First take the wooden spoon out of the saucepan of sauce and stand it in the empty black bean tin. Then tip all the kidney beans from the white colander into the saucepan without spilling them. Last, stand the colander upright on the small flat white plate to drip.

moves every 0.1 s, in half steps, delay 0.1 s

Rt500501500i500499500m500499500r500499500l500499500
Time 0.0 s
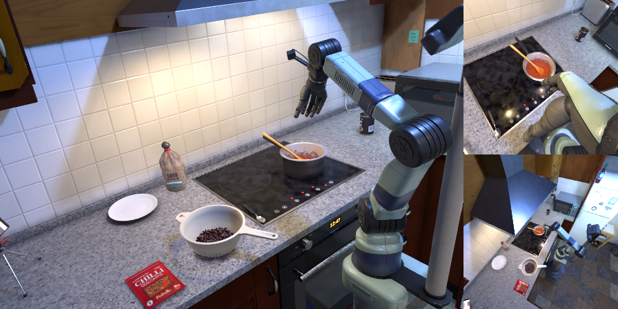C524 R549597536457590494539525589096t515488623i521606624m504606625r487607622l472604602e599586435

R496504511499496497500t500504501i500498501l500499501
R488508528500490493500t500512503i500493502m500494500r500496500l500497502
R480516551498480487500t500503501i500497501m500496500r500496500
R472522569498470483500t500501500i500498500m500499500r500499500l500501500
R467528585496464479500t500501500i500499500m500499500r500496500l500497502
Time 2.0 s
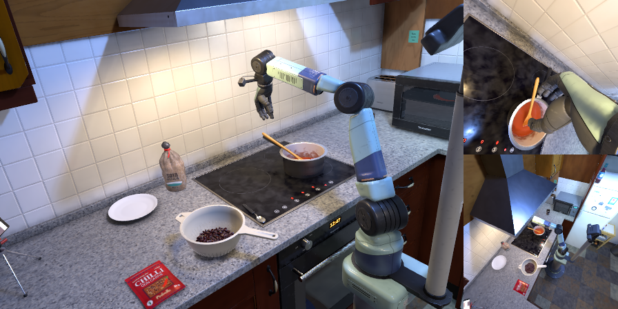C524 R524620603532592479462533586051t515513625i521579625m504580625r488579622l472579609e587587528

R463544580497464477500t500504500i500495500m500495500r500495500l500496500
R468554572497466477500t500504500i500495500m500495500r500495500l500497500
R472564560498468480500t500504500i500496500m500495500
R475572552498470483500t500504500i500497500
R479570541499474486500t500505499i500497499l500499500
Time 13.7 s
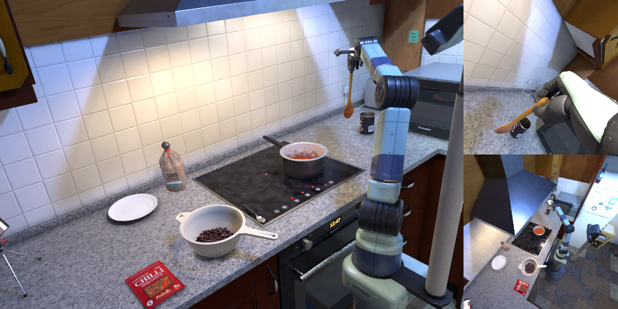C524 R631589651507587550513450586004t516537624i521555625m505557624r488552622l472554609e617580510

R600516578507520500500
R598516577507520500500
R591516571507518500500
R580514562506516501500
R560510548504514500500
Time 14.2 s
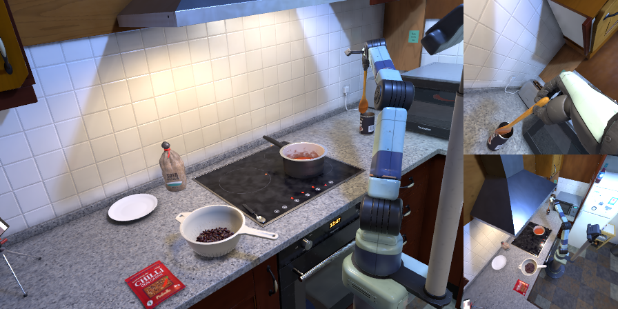C524 R652593668514584552525446580004t516537624i521555625m505557624r488552622l472554609e623590528

R545508535504510500500
R526504519503506499500
hold
hold
hold
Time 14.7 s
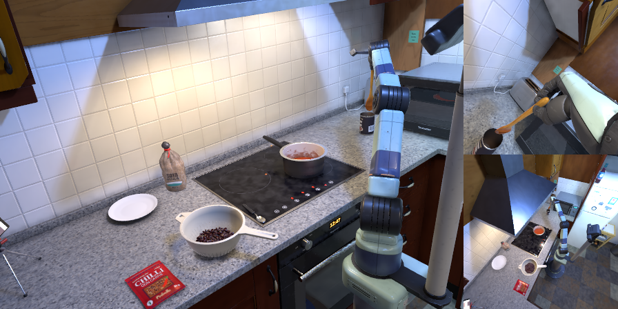C524 R660594674516583553530445578004t516537624i521555625m505557624r488552622l472554609e624594535

R492518502
R486536504
R483554506
R487560506i499492497m500495498
R493568508
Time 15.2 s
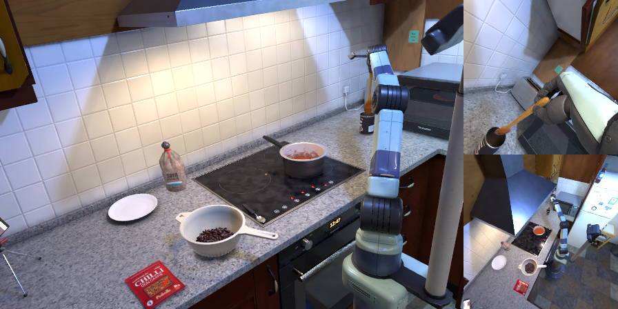C524 R658600674516583553530444578004t516537624i521555625m505557624r488552622l472554609e622592533

R497570505501500498500e500496493
R499570502503500499500
R498568496505500499500
R495564493508500498500
R494562490508500498500
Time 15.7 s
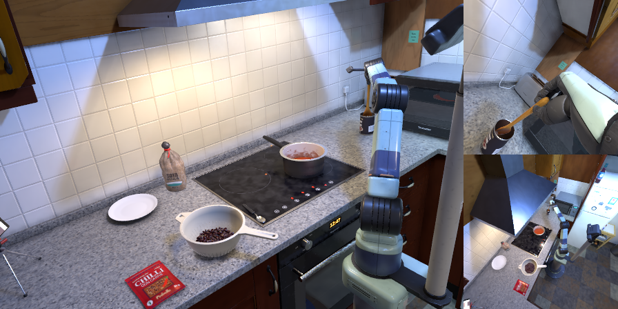C524 R657615675517582555530443576004t516537624i520556625m504557625r488552622l472554609e621591531

R495556488508500498500
R497548489508500498500
R498532492
hold
hold
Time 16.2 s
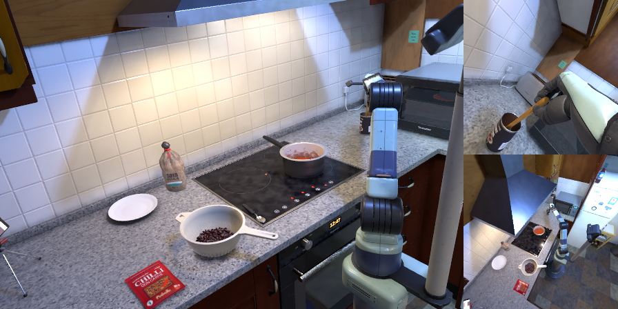C524 R656625673518578559529438573004t516537624i520556625m504557625r488552622l472554609e616589530

hold
Rt500510497i500494498m500496499
Rt500503499i500498499m500499499
Rt500499500i500501500m500501500r500501500l500501500
Rt500497500i500503500m500503500r500504500l500504500
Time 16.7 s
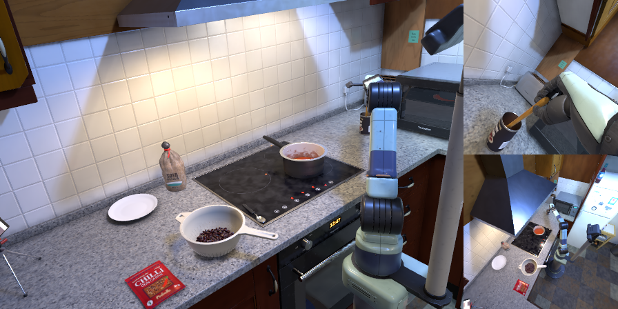C524 R656625673518578559529438573006t516536624i521557625m504558625r488553622l472555609e616589530

Rt500495500i500505500m500505500r500506500l500506500
Rt500489500i500512500m500511500r500512500l500511500
Rt500491500i500510500m500509500
Rt500495500i500506500m500505500r500510500l500509500
Rl500506500
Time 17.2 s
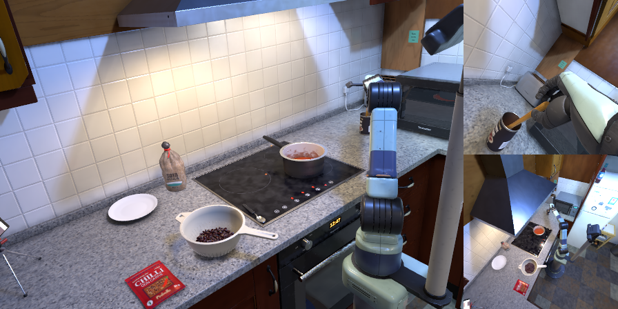C524 R656625673518578559529438573028t516525624i521568625m504569625r488566622l472567609e616589530

hold
Rt499494500i500506500m500506500r500507500l500508500
R497498494t499490500i500510500m500509500r500509500l500510500
R495494488t500494500i500506500m500506500r500505500l500506500
R494488483t500493500i500507500m500507500r500507500l500506500
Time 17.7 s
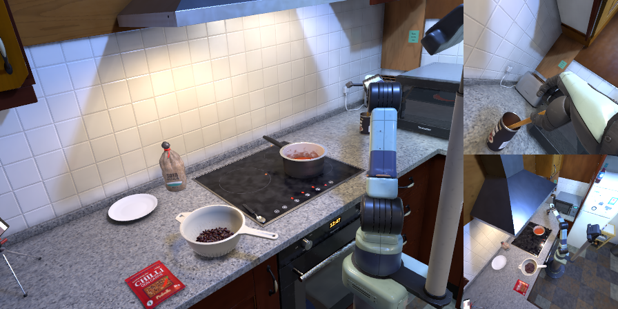C524 R656625672518578559529438573043t515518624i521576625m504576625r488576622l472579609e616588529

R495486481t500495500i500505500m500505500l500505500
R492474477t500494500i500506500m500506500r500506500l501505500
R491460472t500495500i500504500m500504500r500504500l501504500
R487448467497498501500t500495500i500505500m500505500r500505500l500504500
R485444462t500495500i500504500m500504500r500505500l500504500
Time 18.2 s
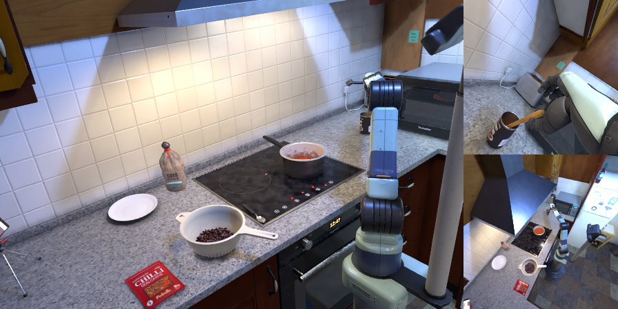C524 R655620667518578559529438573057t515511624i521583625m504583625r488583622l473586609e615585523

R478442450492492502500t500493500i500506500m500506500r500507500l500506499
R470438439487488502500t500495500i500504500r500504500l500503499
R465438432485484503500t500493500i500507500m500507500r500507500l500505498
R462440434484482504500t500496500i500504500m500504500r500504500
R467452444485484503500t500494500i500505500m500505500r500505500l500507497
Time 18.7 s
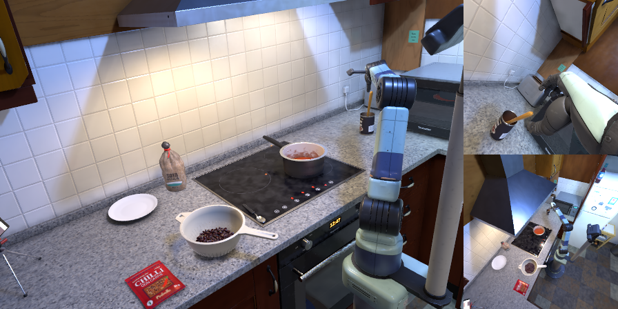C524 R648606654512583554523445580076t515501624i521593625m504593625r488593622l473592608e619580509

R475464460489488503500i500503500
R485480478
R494492490497496501500m500501500l499503499
hold
hold
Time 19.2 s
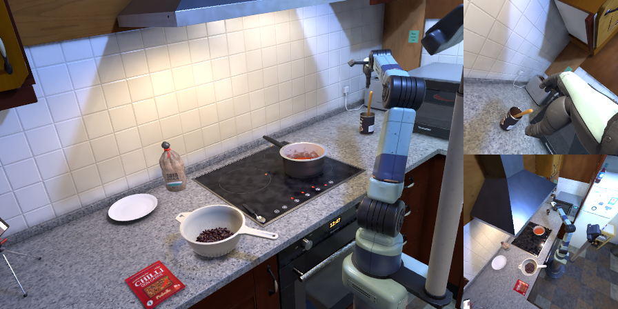C524 R645601648509586550519449584083t515497624i521595625m504595625r488596622l473595607e620579505

hold
hold
R500500500
Rt505503501i500503499m500501500
Rt533522500i501514496m500510500r500504499
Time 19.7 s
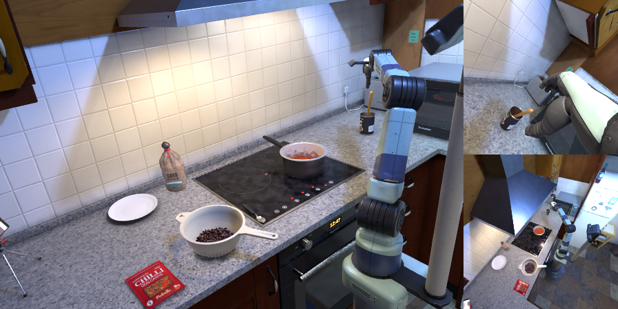C524 R645601648508586550519449584083t515497624i521596625m504596625r488596622l472597606e620579505

Rt554549488i503528489m500525499r499517496l498505498
Rt550572468i505536480m500545485r497528492l493515491
Rt516580454i504531478m501540482r496536484l490521484
Rt486561461m501525484r496527483l491520482
Rt478533480i501509491m500511491r498515489l495511489
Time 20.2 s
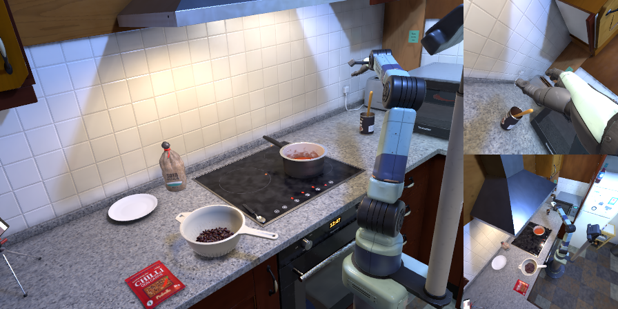C524 R645601648508586550519449584043t576583586i526638603m504644611r484632610l464614596e620579505

Rt491509494i500501499m500504496
Rt497501500i499484510m500492505r500497502l499501498
Rt503497502i498459514m500467514r502479511l501492505
Rt504495504i497450506m500448509r503456511l504473510
Rt505495504i498460495m500451498r503449500l506458504
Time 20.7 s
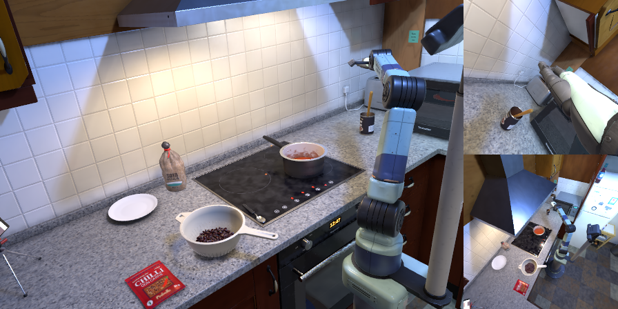C524 R645601648508586550519449584003t560600576i525611612m504626618r484626611l462614594e620579505

Ri499480494m500470494r502462492l505461495
Rt502498501i500492497
Ri500497498m500495498
Rl501498498
R489502491500498500500
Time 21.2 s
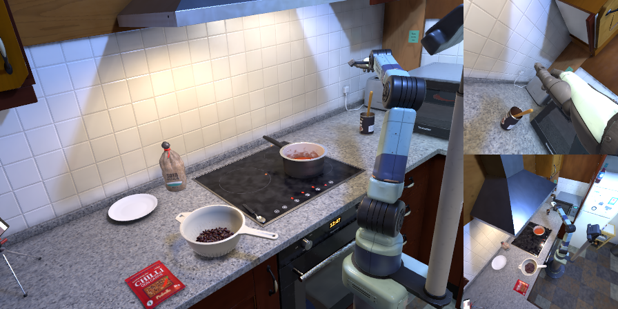C524 R645601648508586550519449584000t564596580i523581605m504585612r487579606l468569592e620579505

R466504478498490499500
R438508460498482499500
R413510443498474499500
R397512431498470499500
R390514427497466498500
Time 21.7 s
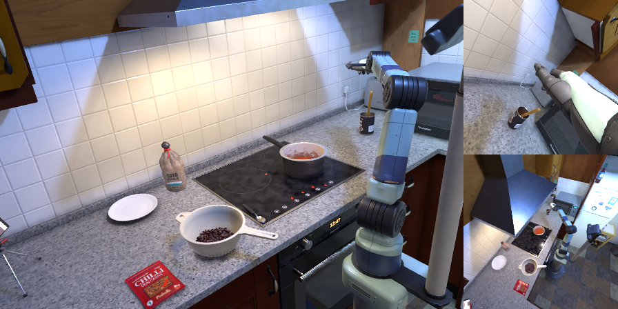C524 R634603641503587550509450586000t565596580i523581605m504584611r487579606l469569591e616577495

R387514428497466498500
R387516428496464500500
R385516427496464500500
R385516427496466500500
R385514427496466500500e397502455
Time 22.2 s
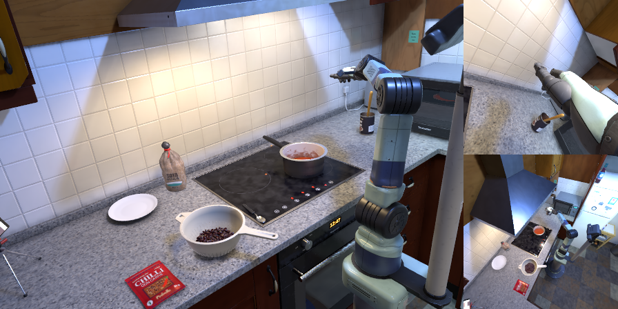C524 R609606625492588547486452587000t565596580i523581605m504584611r487579606l469569591e602574482

R385514427497466501500
R391516425497464501500
R390516423498462499500
R392516419498462499500e431516456
R394516416498462499500e439518453
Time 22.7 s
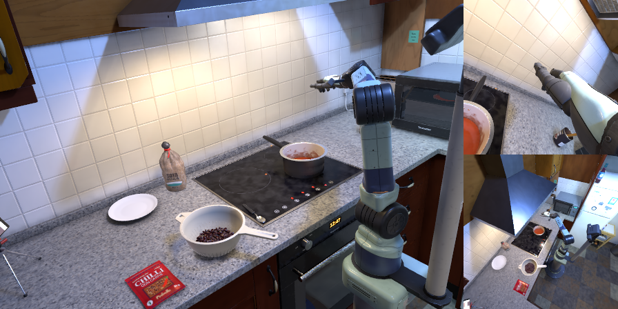C524 R584610609481589543464454581000t565596580i523581605m504584611r487579606l469569591e582576472

R398518413497462501500e448518454
R401518411496460500500e460518454
R402520409496458500500e469518454
R406520407496458500500e474518453
R411520405497458501500e481518452
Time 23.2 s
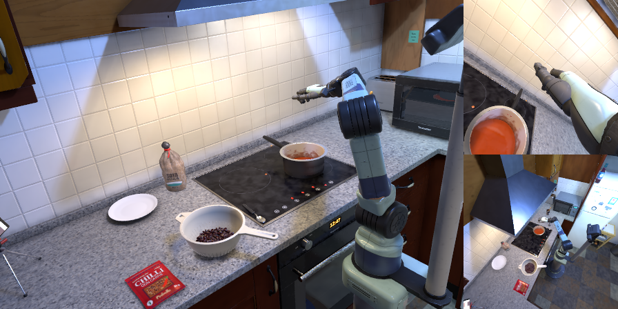C524 R562614589471589534441455567000t565596580i523581605m504584611r487579606l469569591e573581462

R415520403498458499500e486516453
R417522399498456499500e492516454
R420524399498456499500e496516454
R424524396497454501500e500514456
R425524394497454501500e504514456
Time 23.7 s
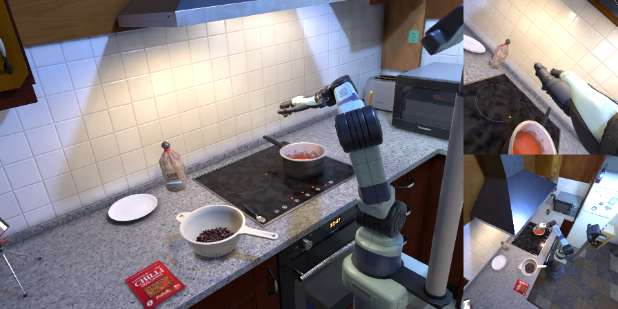C524 R544618567462590523423456546000t565596580i523581605m504584611r487579606l469569591e570585451

R428524392497454501500e508514458
R431524391500454500500e511514458
R434526390500454500500e514512460
R432526389500454500500e519510463
R434526390497454501500e522508466
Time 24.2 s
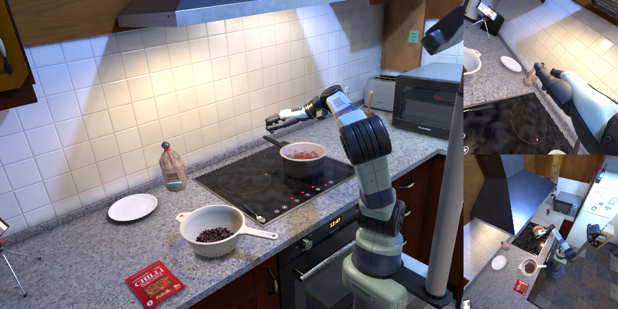C524 R528624543457590509412456517000t565596580i523581605m504584611r487579606l469569591e572588441

R435526389497452501500e524508470
R441528390497452501500e526504476
R447530388500452500500e529504478
R454534391500454500500e530502480
R460536389499454502500e530500485
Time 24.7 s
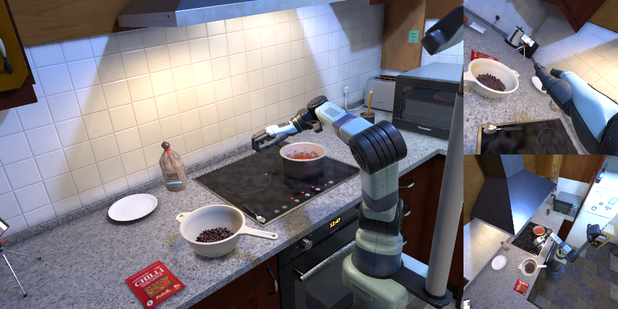C524 R514630516457590492412456482000t565596580i523581605m504584611r487579606l469569591e578589435

R468536391497454501500e529498489
R475538391497454501500e530496492
R483542393499454502500e531496495
R490544393498454503500e532494497
R495546393498454503500e530494501
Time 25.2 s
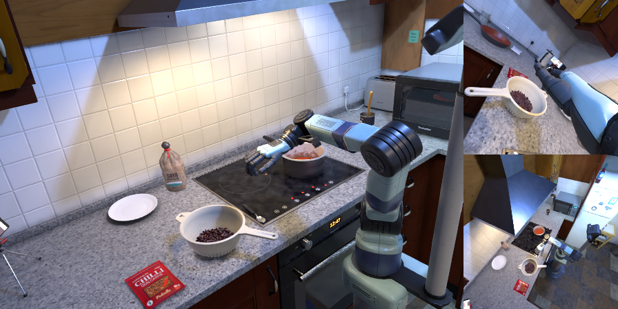C524 R509638494461589478422455457000t565596580i523581605m504584611r487579606l469569591e584589433

R500548392497454501500e529492503
R502548393499454502500e527492506
R504550394497454501500e524490511
R504556401498454503500e515484522
R502568413497458501500e501480538
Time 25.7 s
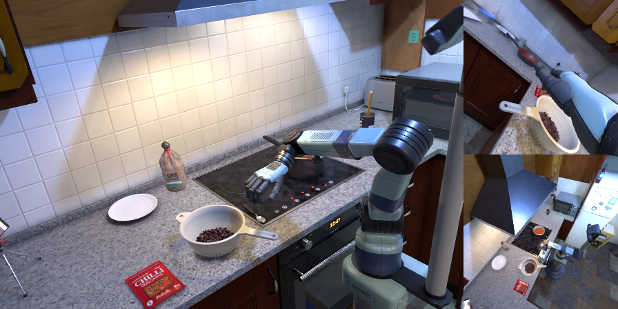C524 R510650468471589464444454431000t565596580i523581605m504584611r487579606l469569591e590587435

R502572432499464502500e492476546
R499568453500472500500e481478549
R500550472500480500500e479486536
R500528488
hold
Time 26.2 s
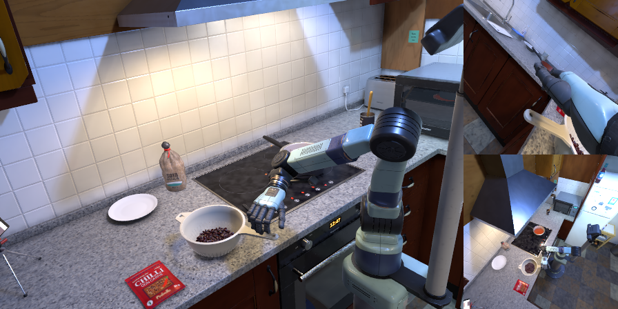C524 R510662458478588459459453422000t565596580i523581605m504584611r487579606l469569591e587584443

hold
R500500500
hold
R496508500498500496500i500498500m500498499r500498499l500498499
R487522499495500493500
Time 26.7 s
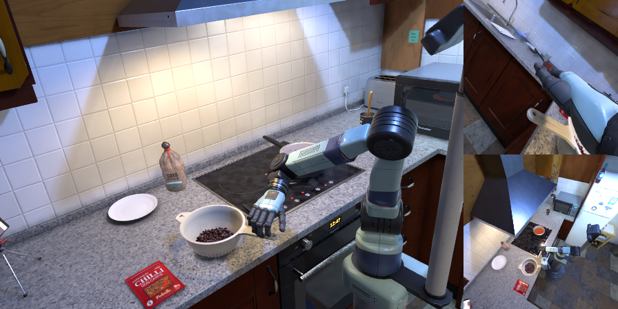C524 R511663458479588458459453422000t565596580i523580605m504584611r487578606l469568591e586583443

R478538501492498486500i500494496m500493495r500494495l500495496
R474550501491498483500t499500500i500494496r500494496
R476554502491498483500t498501500i500495497m500494497l500497498
R484554500494500487500t500500501i500498500m500497500r501497500l500498500
R490548501t501500500i500497498m500497498r501497498l501498498
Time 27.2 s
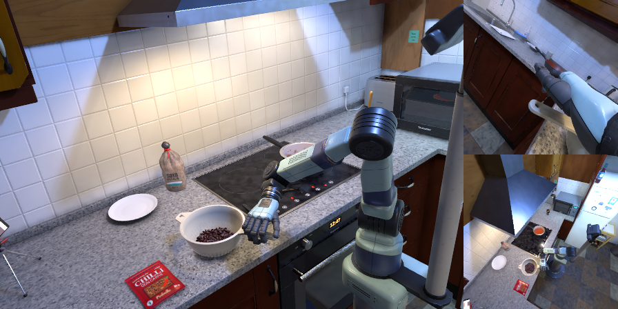C524 R507672457488588453456453424000t563596580i523573601m504576606r487571601l469563587e571586446

R496542500499500497500t500500499i500497498m500497498r500497498l501498498
R497532501t499500500i500497498m500496498r500497498l500498498
R500520500t500499500i500499500m500499500r500498500l500498501
Rl500499501
Rt501500500
